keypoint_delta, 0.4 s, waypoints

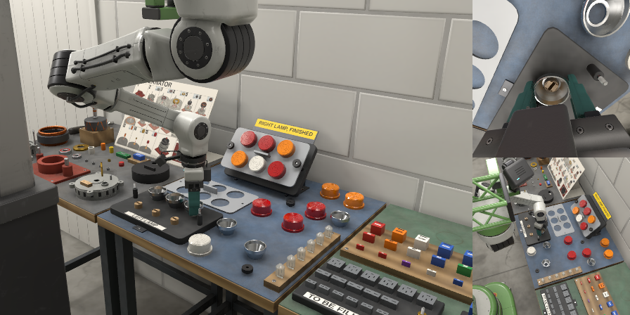R -105 570 1158, 0 100 0, 12 0 -99, 52. Base. Camera 613, 1 35 94, 100 -2 0

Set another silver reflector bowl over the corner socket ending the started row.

R500501500498499515501499485 B500500500
